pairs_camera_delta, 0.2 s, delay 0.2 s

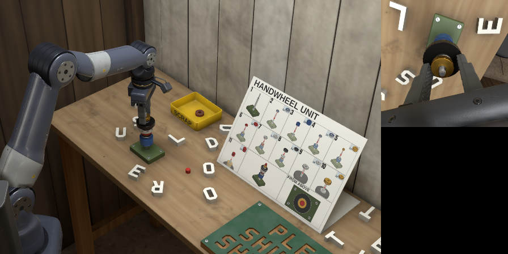R -143 -34 1963, -1 79 62, -24 60 -77, 38. Base. Camera 2153, 0 -79 -61

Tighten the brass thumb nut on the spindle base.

position x=+0 y=+0 z=+1 rotation rx=+0.1 ry=-41.0 rz=-31.8 | base forward=+0 left=+0 turn_left=+0.0
